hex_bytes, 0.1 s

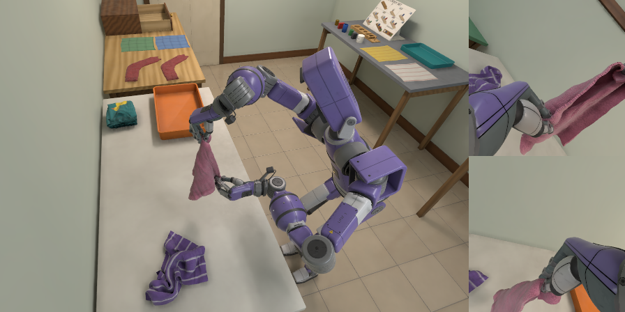R -77 622 686, -4 100 1, -97 -4 23, 0, tips 10 37 125, 21 49 125, 8 53 127, -12 47 122. L -18 820 684, -81 2 58, 58 0 81, 0, tips 13 -40 125, 21 -52 126, 2 -48 126, -13 -46 122. Base. Camera 1034, 4 71 70, 100 -5 0

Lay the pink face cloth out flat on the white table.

7FC8077FB7FF8037CEFFF80080080080080080080080080080080080080D7CE7D475A8217FEFFF800800800800800800800800800800800800800800800
